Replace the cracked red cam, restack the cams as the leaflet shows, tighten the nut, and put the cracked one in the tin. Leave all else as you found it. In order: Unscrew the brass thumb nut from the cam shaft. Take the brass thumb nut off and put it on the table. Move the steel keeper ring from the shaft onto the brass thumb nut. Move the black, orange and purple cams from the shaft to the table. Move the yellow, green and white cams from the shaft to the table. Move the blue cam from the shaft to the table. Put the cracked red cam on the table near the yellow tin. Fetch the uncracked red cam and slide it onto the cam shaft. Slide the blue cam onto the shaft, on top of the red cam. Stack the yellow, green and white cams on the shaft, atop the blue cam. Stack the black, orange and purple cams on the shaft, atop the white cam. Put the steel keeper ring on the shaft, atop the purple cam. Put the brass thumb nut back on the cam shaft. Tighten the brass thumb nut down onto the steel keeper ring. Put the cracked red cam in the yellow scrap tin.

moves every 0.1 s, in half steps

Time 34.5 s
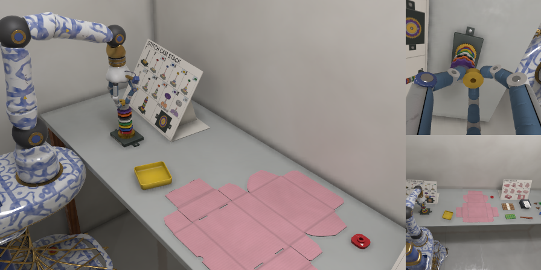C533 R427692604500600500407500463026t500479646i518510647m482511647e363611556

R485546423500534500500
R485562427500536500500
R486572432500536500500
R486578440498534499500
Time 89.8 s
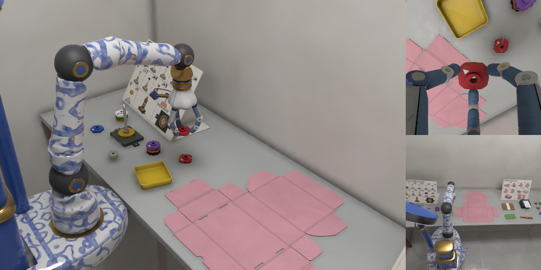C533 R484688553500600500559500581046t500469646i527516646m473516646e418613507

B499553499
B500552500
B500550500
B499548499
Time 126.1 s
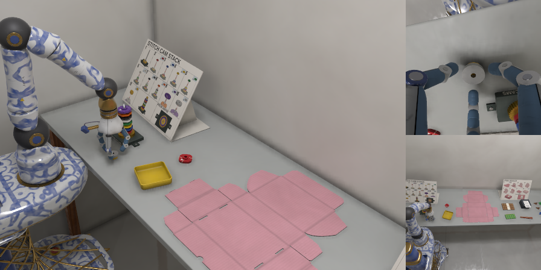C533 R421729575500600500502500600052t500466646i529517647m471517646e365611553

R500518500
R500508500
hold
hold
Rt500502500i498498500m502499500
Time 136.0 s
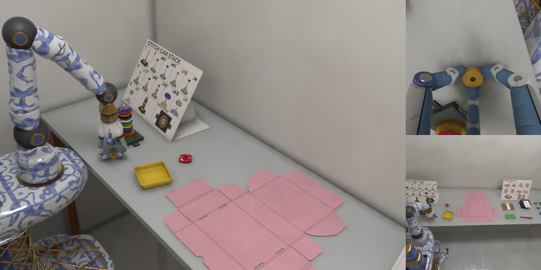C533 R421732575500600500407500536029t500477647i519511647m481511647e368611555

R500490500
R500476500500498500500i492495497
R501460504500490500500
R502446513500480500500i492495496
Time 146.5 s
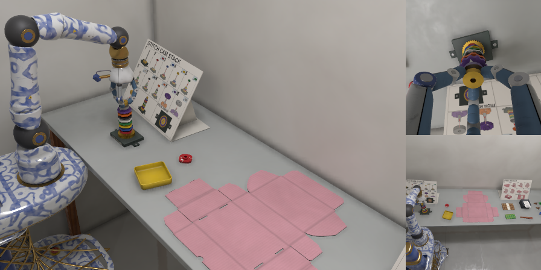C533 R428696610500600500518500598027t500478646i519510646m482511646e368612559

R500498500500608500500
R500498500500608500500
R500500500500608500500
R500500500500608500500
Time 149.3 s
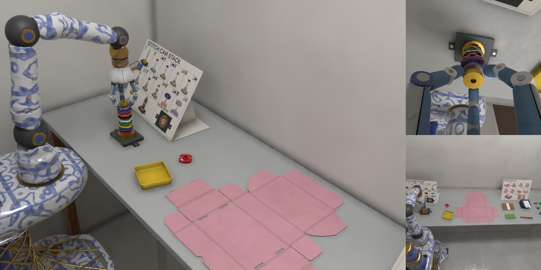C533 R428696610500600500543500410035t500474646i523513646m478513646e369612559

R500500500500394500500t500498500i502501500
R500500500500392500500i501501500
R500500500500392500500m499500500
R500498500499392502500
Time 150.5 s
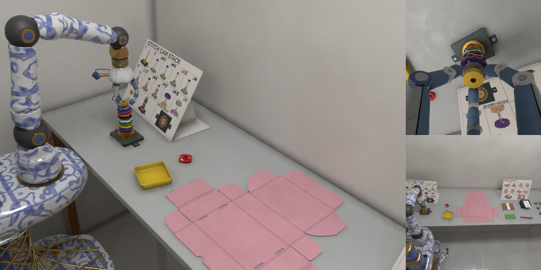C533 R428696610500600500521500598039t500473646i524514646m476514647e368612559

R500498500500392500500
R500500500500392500500
R500500500500394500500
R499500502500392500500
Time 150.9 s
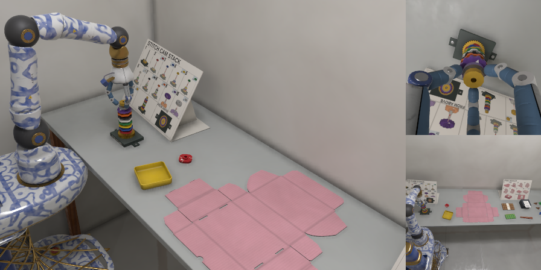C533 R428696610500600500451500587039t500473646i524514646m476514647e368612559

R500500500500392500500
R500498500500392500500
R500498500500392500500
R500500500500392500500t500502500i498499500m502498500
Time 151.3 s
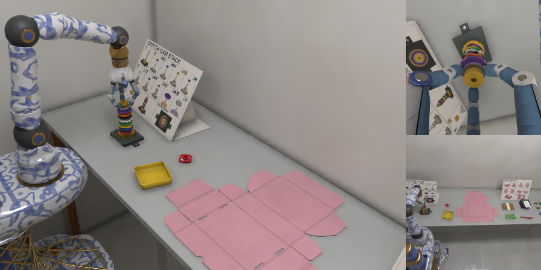C533 R428696610500600500401500511039t500473646i524514646m476514647e368612559

R500500500500392500500t500504500i496498500m504497500
R500500500500402500500
R500500500500438500500t500504500i496498500m505498500
R500500500500486500500t500504500i496497500m505498500
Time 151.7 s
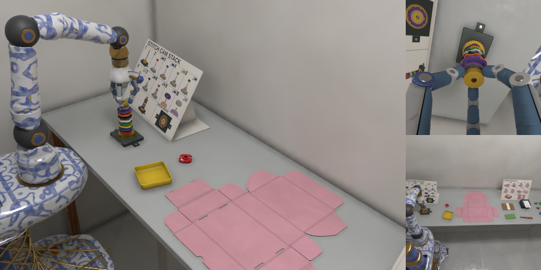C533 R428696610500600500411500455031t500477646i520512647m480511647e369612559

R500500500500542500500t500504500i500499500m505498500
R500500500500588500500t500499500i499499499m501499499
R501500498500606500500t500503498i494498497m505496497
R501500498500608500500t500506497i488496495m508494495
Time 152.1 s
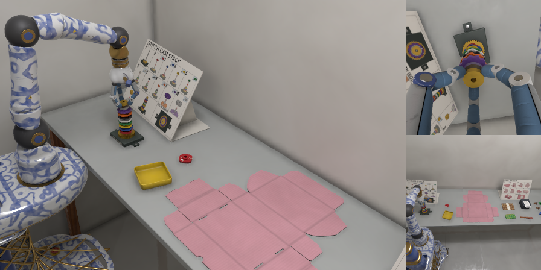C533 R428696610500600500402500518028t500478646i520511646m482511647e369612559

R500500500500608500500t500509497i487495495m511492495
R500498500500608500500m511492495
R500498500498608499500t500508497
R500498500498608499500
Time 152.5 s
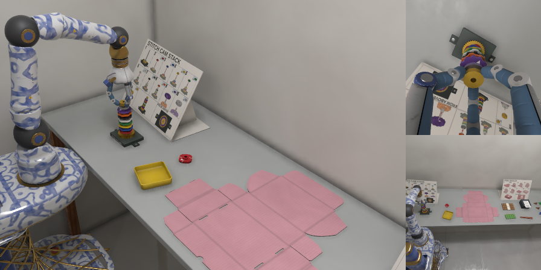C533 R428696610500600500447500585027t500479646i519511646m482510647e369612559

R500500500500608500500
R500500500500608500500
R500498500500608500500
R500498500500608500500
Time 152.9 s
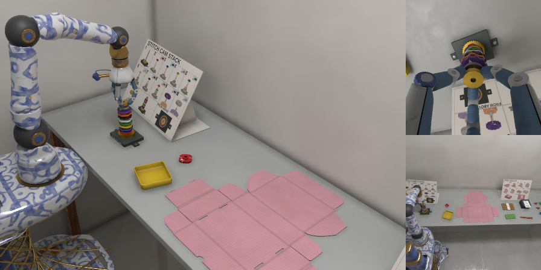C533 R428696610500600500528500596026t500479646i519511646m482510647e369612559

R500498500500606500500
R500500500500606500500
R500500500501608498500
R500498500501608498500
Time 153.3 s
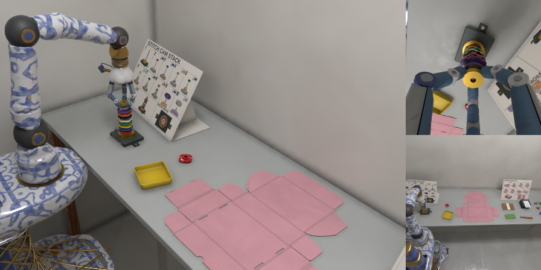C533 R428696610500600500590500544026t500479646i518511646m481510647e369612559

R500498500500608500500
R500500500500608500500
R500500500500608500500
R500498500500608500500
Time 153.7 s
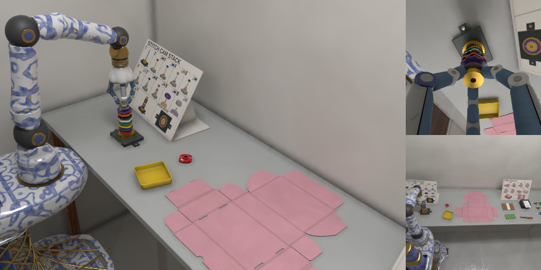C533 R428696610500600500593500463026t500479646i518511646m481510647e369612559

R500498500501608498500
R499500502501606498500
R500500500500608500500
R500498500500608500500
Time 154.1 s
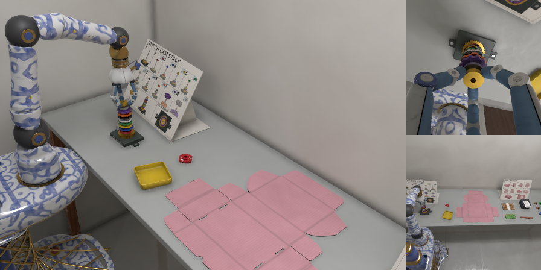C533 R428696610500600500535500406026t500479646i518511646m481510647e369612559

R500498500500608500500
R500500500500608500500
R500500500500608500500
R500498500499602498500i490494496m512493494
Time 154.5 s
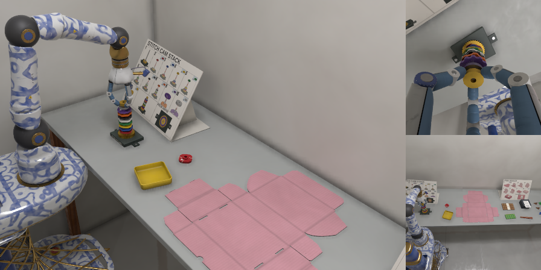C533 R428696610500600500455500410026t500479646i518511646m481510647e369612559

R500498500498562499500
R500498500500520500500
Rt500507497i491496496m510494495
R500500500500500500500t500505498i493497497m508495496
hold
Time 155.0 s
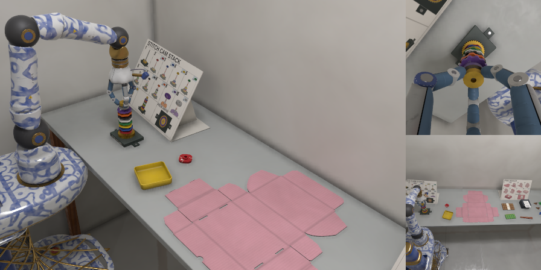C533 R428696610500600500440500420027t500479646i519511647m482511647e369612559

Rt500504498i495498498m506496497
Rt500501499i498499499m502499499
R500498500500492500500t500499500i501500500m499500500
R500498500500452500500t500499500i501501500m499501500
R500500500500412500500t500498500i502501500m499501500
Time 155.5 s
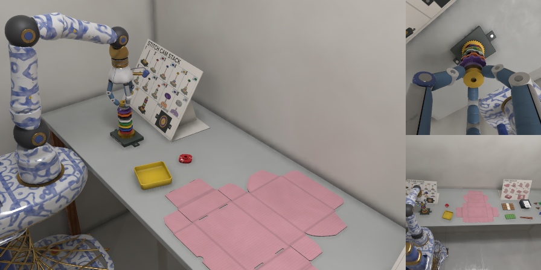C533 R428696610500600500462500407030t500477646i520512647m480511647e369612559

R500500500500396500500t500498500i502501500m498501500
R500500500502392501500t500496500i504502500m495503500
R500498500502392501500m496503500
R500498500500392500500m497502500
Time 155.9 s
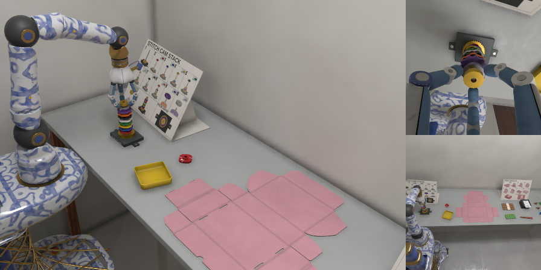C533 R428696610500600500543500410039t500473646i524514647m476514647e368612559

R500500500500392500500
R500500500500394500500
R501500498500394500500
R500500500499392502500
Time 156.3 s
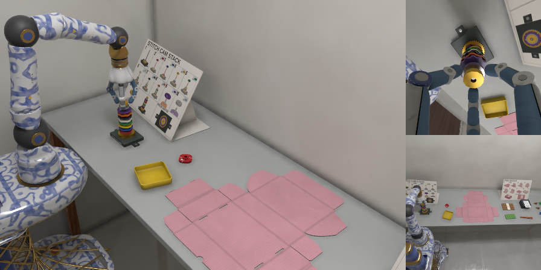C533 R428696610500600500596500471040t500473646i524514647m475514647e368612559

R500500500499392502500
R502500501500394500500t500499501
R500498500500392500500
R500498500500392500500
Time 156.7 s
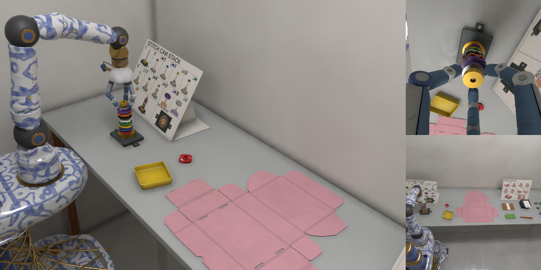C533 R428696610500600500586500551040t500472647i524514647m475514647e369612559

R500500500500392500500
R500500500500392500500
R500500500500392500500
R500500500500394500500
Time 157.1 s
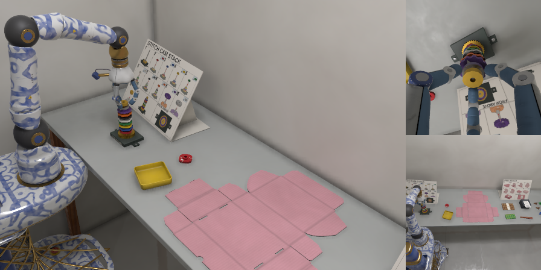C533 R428696610500600500521500598040t500472647i524514647m475514647e368612559

R500498500500394500500
R500498500500392500500
R500500500500392500500
R500500500498392499500
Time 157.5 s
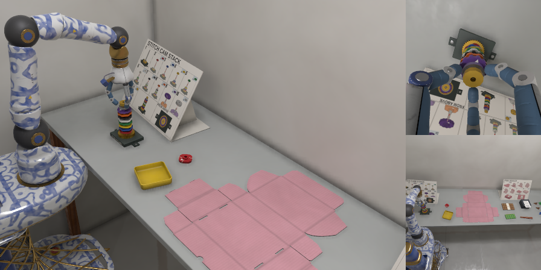C533 R428696610500600500441500581040t500472647i524514647m475514647e368612559

R500500500498392499500
R500500500500392500500
R500498500500394500500
R500498500500394500500t500504500i497498500m503498500
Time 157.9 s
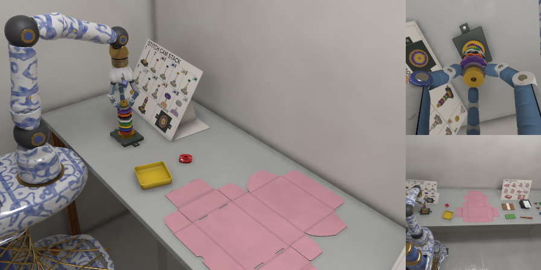C533 R428696610500600500401500512040t500472647i524514647m475514647e368612559

R500500500500392500500t500506500i495497500m505497500
R500500500500398500500t500506500
R500500500500438500500t500506500i495497500m505497500
R500500500500486500500t500506500i495497500m505497500
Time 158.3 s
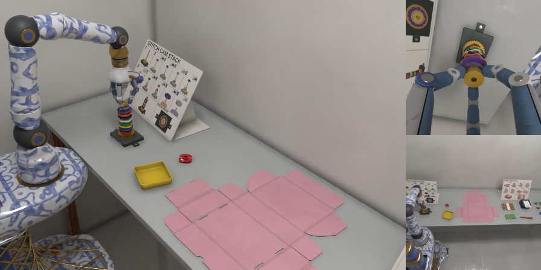C533 R428696610500600500411500455029t500478647i520512647m480511647e368612559

R500500500500542500500t500501499i499500499m505497499
R500500500500588500500t500504498i495497498m504498498
R500500500500606500500t500508496i491495495m508495495
R501500498500608500500t500511495i486493494m511493494
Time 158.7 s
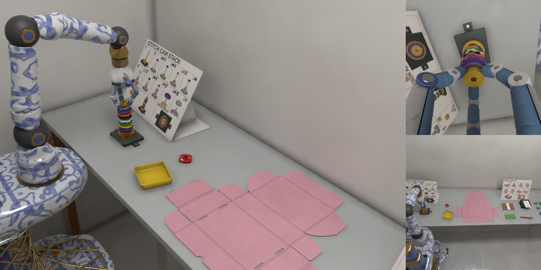C533 R428696610500600500402500518027t500479647i520510647m482511647e369612559

R500500500500608500500
R498498499500608500500t500510496
R498498499500608500500
R500498500500608500500i488494495
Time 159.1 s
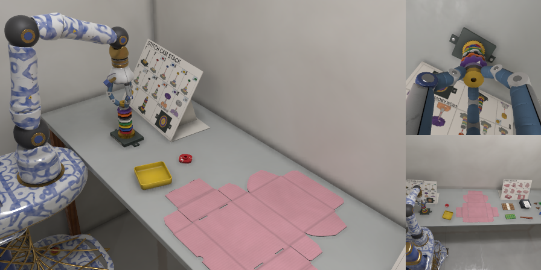C533 R428696610500600500447500585026t500479647i519510647m482510646e368612559

R500498500500608500500
R499498502500608500500
R499498502500608500500
R500498500500608500500
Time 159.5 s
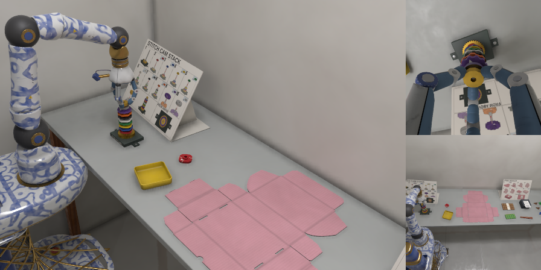C533 R428696610500600500527500596026t500479647i519510647m482510646e369612559

R500498500500610500500
R499498502500608500500
R499498502500608500500
R500500500501608498500
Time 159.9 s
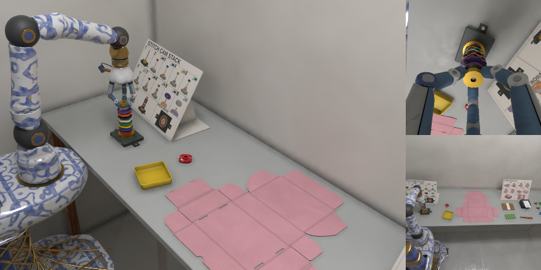C533 R428696610500600500585500553026t500479647i518511647m481510647e369612559

R500500500501608498500
R500498500500608500500
R500498500500608500500
R500498500500608500500
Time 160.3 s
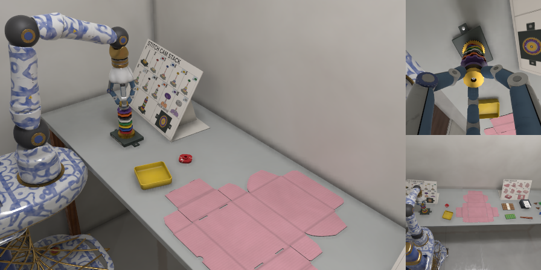C533 R428696610500600500593500463026t500479647i519511647m482510647e369612559

R500498500500608500500
R502500501501608498500
R502500501501608498500
R500498500500608500500
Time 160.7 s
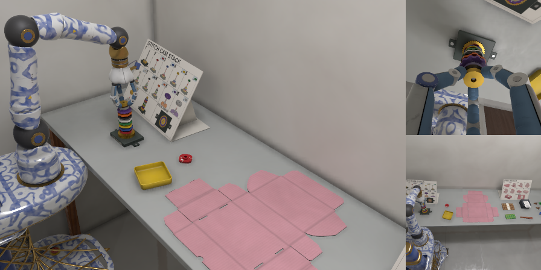C533 R428696610500600500536500407026t500479647i518511647m481510647e368612559

R500498500500608500500
R500498500500608500500
R500498500500608500500
R500500500500602500500
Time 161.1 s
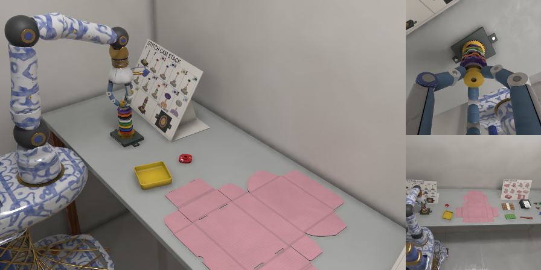C533 R428696610500600500455500411026t500480647i519511647m482511647e368612559

R500500500498562499500
R500498500
R500498500500502500500
Rm511492494
hold
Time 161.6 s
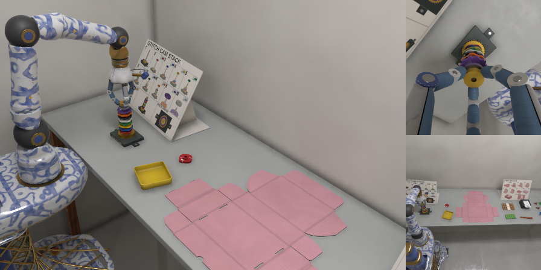C533 R428696610500600500440500420026t500480647i519511647m482510647e369612559

hold
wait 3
Rt500505498i494496497m506496497
R498498499500492500500t500501500i499500500m501500500
R498496499500454500500t500499500i501500500m499500500
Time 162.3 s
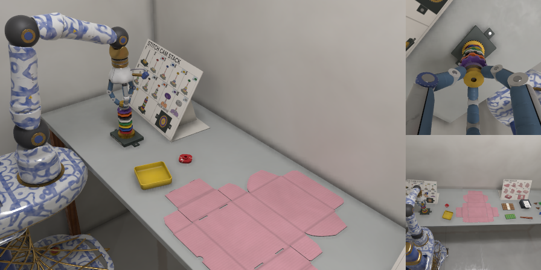C533 R428696610500600500441500419027t500479647i519511647m481510647e368612559

R500498500500412500500t500498500i501501500m499501500
R500500500500394500500i502500500m498502500
R500500500500394500500t500498500i502501500m498502500
R500498500499392502500t500495500i504502500m495503500
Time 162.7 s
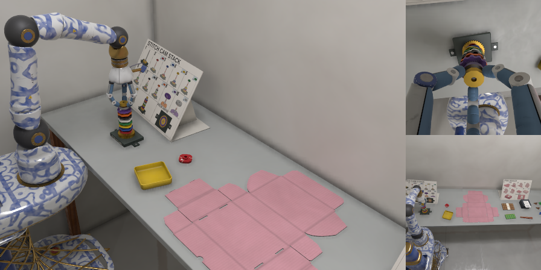C533 R428696610500600500512500401032t500477647i521512647m479512647e368612559

R500498500499392502500m497502500
R500500500502394501500i502501499
R500500500502392501500
R500500500500392500500
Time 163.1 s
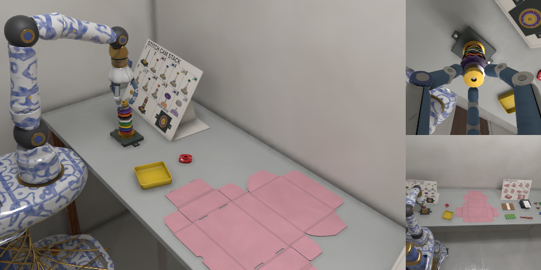C533 R428696610500600500582500443039t500472647i524514647m476513647e368612559

R500500500500392500500
R500500500500392500500
R500498500500392500500
R500498500500392500500
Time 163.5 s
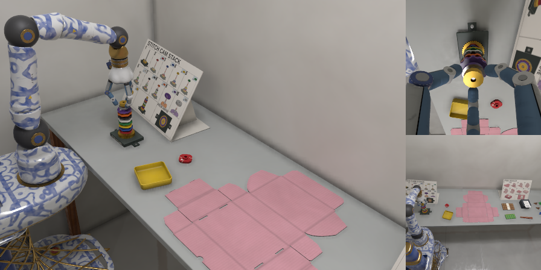C533 R428696610500600500598500522039t500472647i524514646m476514647e368612559

R500500500500392500500
R500500500499392502500
R500500500499392502500
R500500500500392500500
